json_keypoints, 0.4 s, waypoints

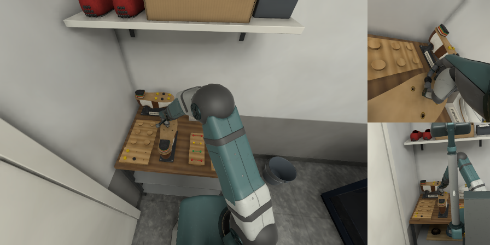R 565 346 126, 0 0 -100, 84 55 1, 5, tips 14 32 108, 19 61 109, 7 44 70. Base. Head 5 50. Camera 17 179 813, 64 6 -77, 9 -100 0
{"arm": {"points": [564.1, 345.5, 246.4, 554.0, 339.0, 126.3, 575.4, 352.9, 126.4], "thumb": [13.9, 32.2, 107.6], "index": [19.5, 61.1, 109.3], "middle": [6.5, 44.3, 70.2]}, "base": [0.0, 0.0, 0.000], "head": [0.088, 0.874]}

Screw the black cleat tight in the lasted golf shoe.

{"arm": {"points": [565.2, 345.0, 246.1, 552.6, 337.0, 126.1, 578.2, 353.6, 126.2], "thumb": [19.5, 28.8, 106.4], "index": [17.1, 65.9, 108.0], "middle": [6.6, 44.3, 69.5]}, "head": [0.105, 0.876]}
